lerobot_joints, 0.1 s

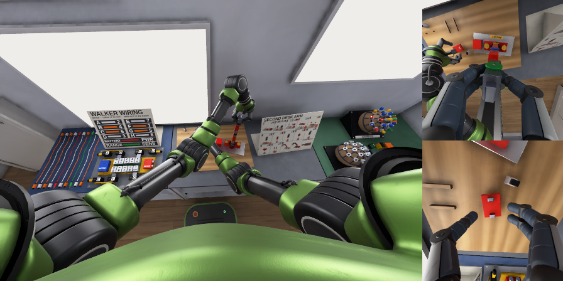R joints -27 22 57 -17 -42 -153, 600 23 798, 0 0 -100, -99 -17 0, 52, tips 0 -35 146, 12 34 146, -12 34 147. L joints -36 45 66 34 -96 117, 567 -203 1073, 2 6 -100, -30 -95 -6, 8, tips 0 14 144, 12 -11 146, -12 -11 146. Torso joints 715. Base. Camera 101 -6 1703, 49 -4 -87, -8 -100 0
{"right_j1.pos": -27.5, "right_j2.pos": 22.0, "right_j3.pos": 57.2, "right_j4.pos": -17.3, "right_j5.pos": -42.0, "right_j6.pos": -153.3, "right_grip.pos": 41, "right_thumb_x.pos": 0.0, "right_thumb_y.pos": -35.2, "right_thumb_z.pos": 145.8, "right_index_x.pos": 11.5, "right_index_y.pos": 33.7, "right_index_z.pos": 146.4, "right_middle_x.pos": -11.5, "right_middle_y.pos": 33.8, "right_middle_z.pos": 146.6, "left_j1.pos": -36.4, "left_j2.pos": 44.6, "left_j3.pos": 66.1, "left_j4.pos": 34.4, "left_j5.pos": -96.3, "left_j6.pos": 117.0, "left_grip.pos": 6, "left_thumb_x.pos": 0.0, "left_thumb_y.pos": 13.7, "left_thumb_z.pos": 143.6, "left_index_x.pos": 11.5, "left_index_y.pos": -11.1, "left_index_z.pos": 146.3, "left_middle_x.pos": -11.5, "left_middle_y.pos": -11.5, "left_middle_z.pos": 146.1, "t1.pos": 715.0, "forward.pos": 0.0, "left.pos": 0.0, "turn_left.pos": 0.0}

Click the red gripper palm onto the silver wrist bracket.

{"right_j1.pos": -27.4, "right_j2.pos": 22.2, "right_j3.pos": 56.4, "right_j4.pos": -17.4, "right_j5.pos": -41.4, "right_j6.pos": -153.1, "right_grip.pos": 41, "right_thumb_x.pos": 0.0, "right_thumb_y.pos": -35.1, "right_thumb_z.pos": 145.8, "right_index_x.pos": 11.5, "right_index_y.pos": 34.7, "right_index_z.pos": 146.2, "right_middle_x.pos": -11.5, "right_middle_y.pos": 34.3, "right_middle_z.pos": 146.2, "left_j1.pos": -36.4, "left_j2.pos": 44.7, "left_j3.pos": 65.8, "left_j4.pos": 34.2, "left_j5.pos": -96.3, "left_j6.pos": 116.9, "left_grip.pos": 0, "left_thumb_x.pos": 0.0, "left_thumb_y.pos": -13.4, "left_thumb_z.pos": 128.5, "left_index_x.pos": 11.5, "left_index_y.pos": 15.8, "left_index_z.pos": 131.3, "left_middle_x.pos": -11.5, "left_middle_y.pos": 14.4, "left_middle_z.pos": 132.1, "t1.pos": 715.0, "forward.pos": 0.0, "left.pos": 0.1, "turn_left.pos": 0.0}
